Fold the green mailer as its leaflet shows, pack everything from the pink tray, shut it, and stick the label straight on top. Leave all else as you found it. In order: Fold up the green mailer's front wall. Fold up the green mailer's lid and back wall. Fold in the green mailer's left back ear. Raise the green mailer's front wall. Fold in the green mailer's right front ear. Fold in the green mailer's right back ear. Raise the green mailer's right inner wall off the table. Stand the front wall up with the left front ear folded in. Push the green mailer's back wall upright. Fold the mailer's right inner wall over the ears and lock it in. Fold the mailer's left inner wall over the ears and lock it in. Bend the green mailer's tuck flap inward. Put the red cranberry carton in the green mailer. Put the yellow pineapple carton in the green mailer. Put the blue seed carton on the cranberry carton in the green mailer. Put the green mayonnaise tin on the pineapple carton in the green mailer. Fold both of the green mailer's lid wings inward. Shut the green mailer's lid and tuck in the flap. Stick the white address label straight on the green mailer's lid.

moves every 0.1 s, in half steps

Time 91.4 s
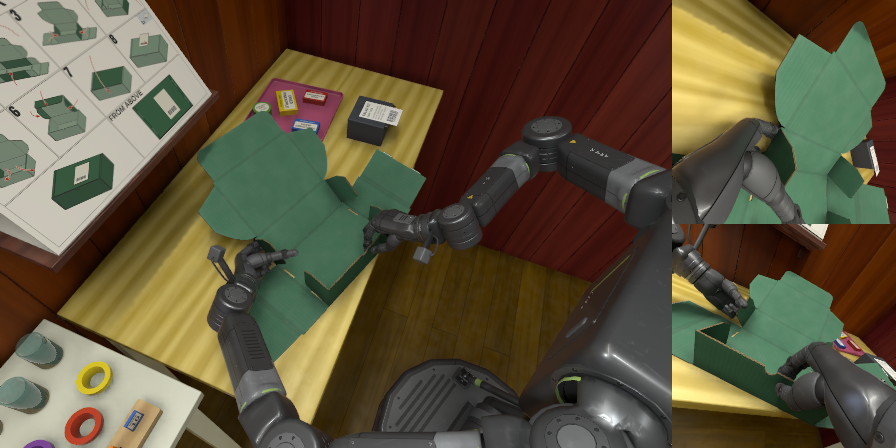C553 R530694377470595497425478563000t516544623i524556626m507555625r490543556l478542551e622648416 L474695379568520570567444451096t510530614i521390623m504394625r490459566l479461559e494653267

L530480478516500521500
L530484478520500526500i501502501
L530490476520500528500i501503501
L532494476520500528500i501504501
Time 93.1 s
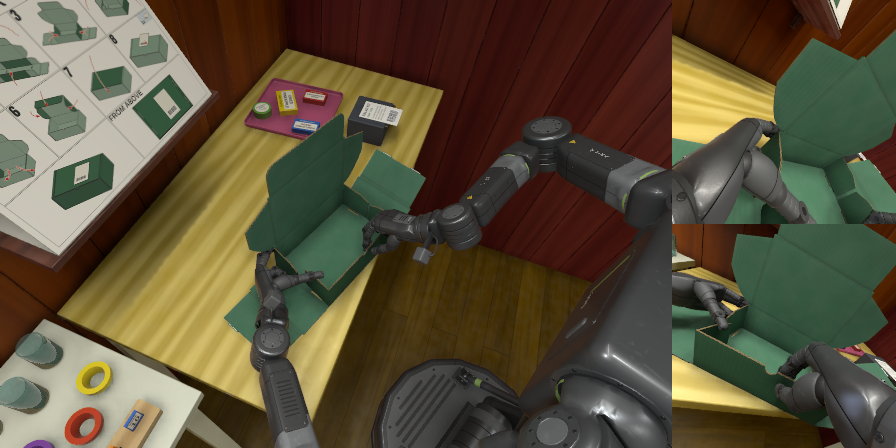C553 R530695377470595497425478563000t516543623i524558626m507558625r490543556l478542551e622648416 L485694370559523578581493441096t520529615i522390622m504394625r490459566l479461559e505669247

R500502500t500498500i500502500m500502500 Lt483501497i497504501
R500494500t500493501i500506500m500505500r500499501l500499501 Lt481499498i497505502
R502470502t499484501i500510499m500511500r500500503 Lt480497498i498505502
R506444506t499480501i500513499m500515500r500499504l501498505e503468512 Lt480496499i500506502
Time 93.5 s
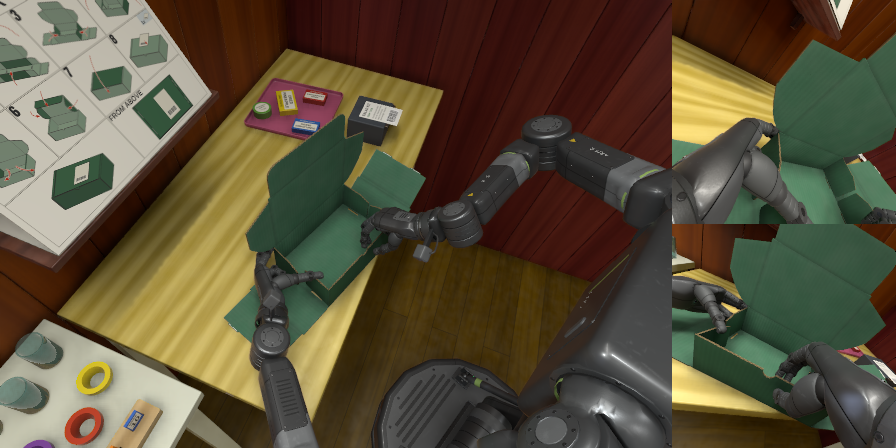C553 R530691378470595497425478563019t515531624i524566626m507566625r490543558l478541552e622647417 L485693370558523578581493442096t517530614i519393624m504394625r490459566l479461559e505669247

R525426520t500480500i500515499m500517500r500499503l501499503e522452522
R538426533t500483500i500515500m500515500r500498506l501499506e544450528
R532450529m500509500
Rr500498503l500499504
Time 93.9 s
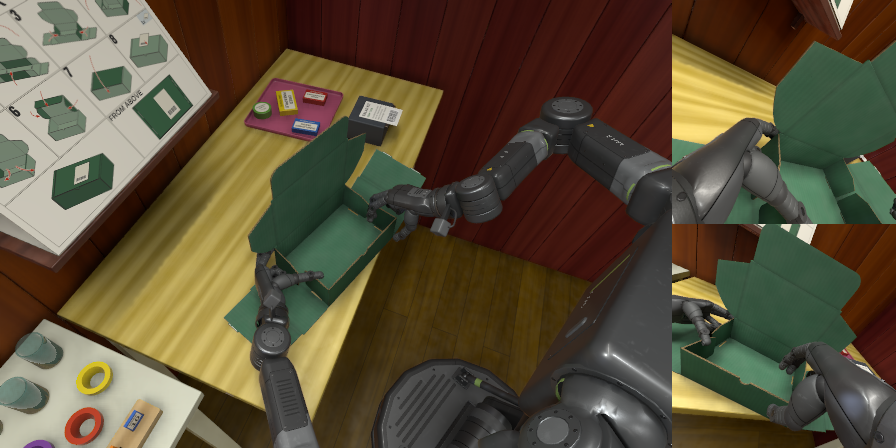C553 R536679383470595497425478563055t515512624i524582625m507583625r490541564l479539558e628639421 L485693370558523578581492442096t517529615i520396624m504394625r490459566l479461559e505669247

Rr500500502
Rr500500501
Rr500500501
hold
R502498500
hold
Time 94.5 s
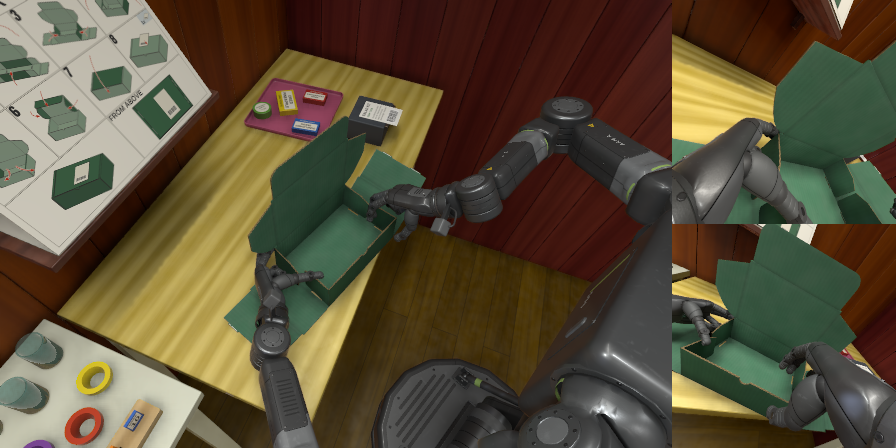C553 R536679382470595497425478563057t515511624i524583625m507583625r490540566l478539560e628638421 L485693370558523578581492442096t517529615i520396624m504394625r490459566l479461559e505669247

R502496500
R502498500
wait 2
Ri500501500
Rt500495501i500507501m499504501r500499505l501500501
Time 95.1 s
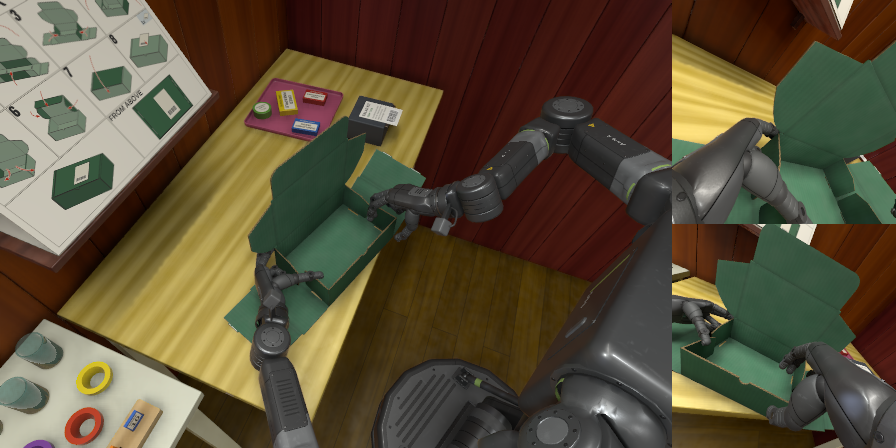C553 R536679382470595497425478563058t515510624i524584626m507583625r490540566l478539560e628638421 L485693370558523578581492442096t517529615i520396624m504394625r490459566l479461559e505669247

Rt500487501i499513501m499511501r499502527l501498514
Rt500482500i498519499m498518501r497528550l499510538
Rt500483498i497512498m498518499r498561547l493542546
Ri498508498r499558525l492562526
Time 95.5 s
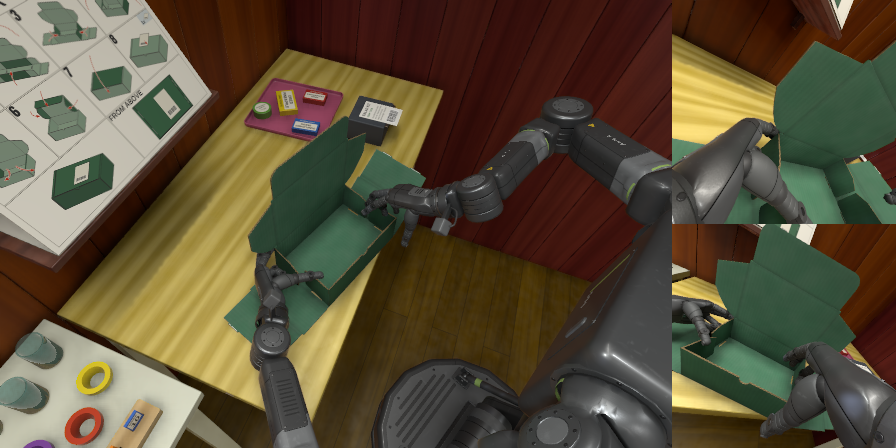C553 R536679382470595497425478563096t515490624i521603625m504603626r487582623l475564608e628638421 L485693370558523578581492442096t517529615i520396624m504394625r490459566l479461559e505669247

Rr500532504l495549504
Rr500514498l499525493
Rr500508498l500509496
Rl500505497e504518496
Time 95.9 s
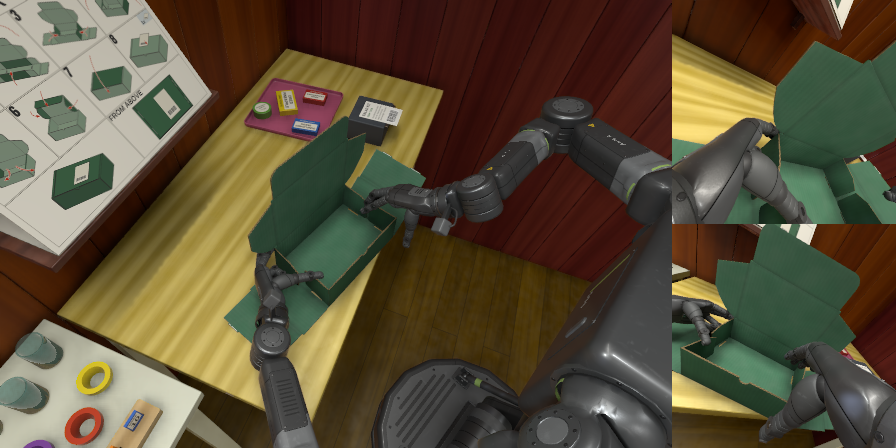C553 R536679382470595497425478563096t515488623i521606624m504606625r488605622l472602603e628638421 L485693370558523578581492442096t517529615i520396624m504394625r490459566l479461559e505669247

R500498498r500502500e509552487
Re512578477
Re512588471
Re511588465
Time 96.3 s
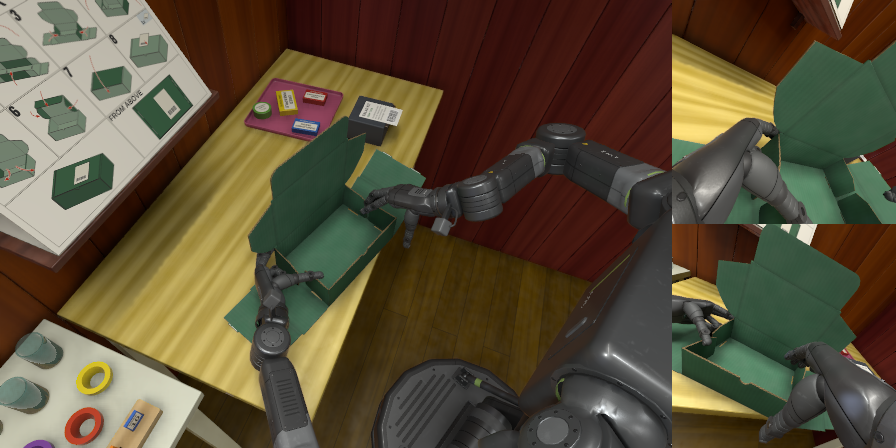C553 R536679382470595497425478563096t515487623i521606624m504606625r488607622l473601604e630652417 L485693370558523578581492442096t517529615i520396624m504394625r490459566l479461559e505669247

Re507586456
Re504584450
Re501584442
Re499582436
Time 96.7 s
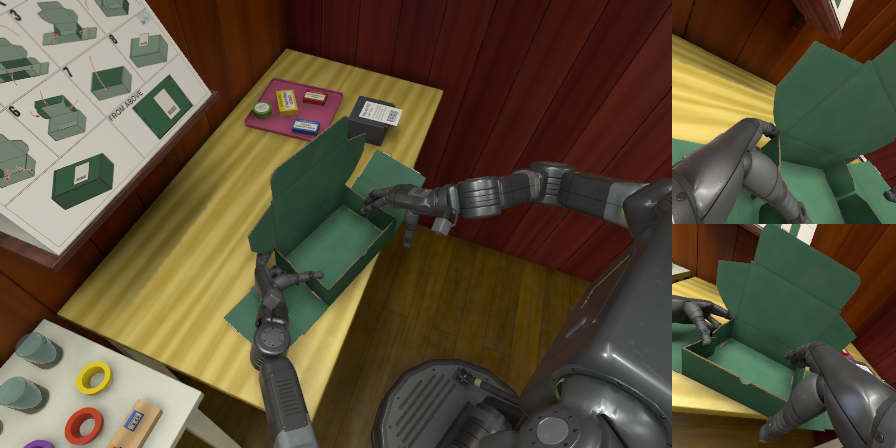C553 R536679382470595497425478563096t515487623i521606624m504606625r488607622l473601604e631669407 L485693370558523578581492442096t517529615i520396624m504394625r490459566l479461559e505669247

Re496576429
Re492572423
Re487568415
Re483562410
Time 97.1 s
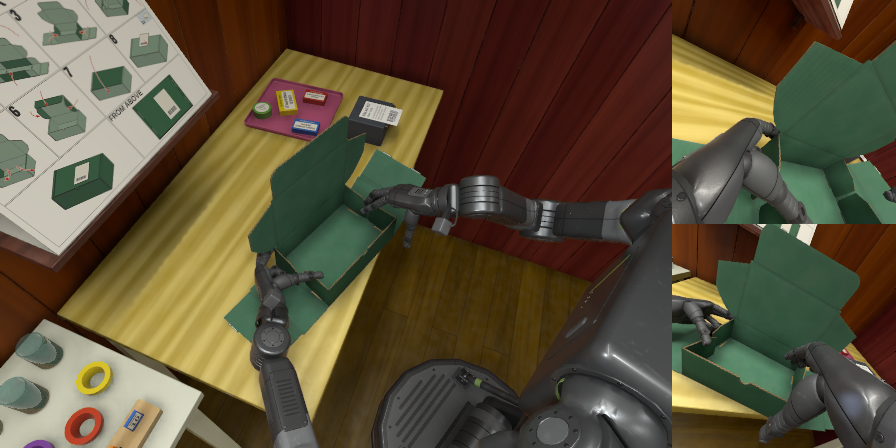C553 R536679382470595497425478563096t515487623i521606624m504606625r488607622l473601604e629684391 L485693370558523578581492442096t517529615i520396624m504394625r490459566l479461559e505669247

Re479554404
Re476548400
Re473536404
R500500502e483520436
